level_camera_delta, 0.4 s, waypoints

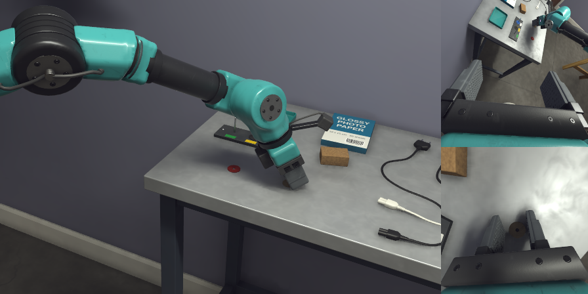R 177 587 928, 46 88 10, 21 0 -98, 37. L -264 287 1339, 76 52 -39, -26 -31 -91, 94. Camera 608, 2 49 87, 100 -4 0

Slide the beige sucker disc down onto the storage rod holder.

R500501499500500500496
